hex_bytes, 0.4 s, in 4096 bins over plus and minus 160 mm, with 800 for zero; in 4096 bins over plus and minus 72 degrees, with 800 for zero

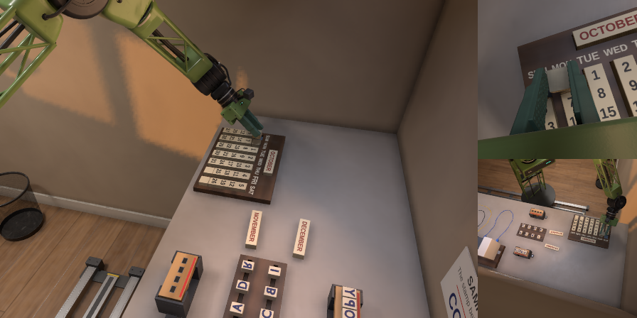R 69 639 896, 67 71 -22, -30 -1 -95, 25. Base. Camera 702, 0 64 77, 100 0 0

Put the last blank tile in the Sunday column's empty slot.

79B68683E8398027C1DC5800800800
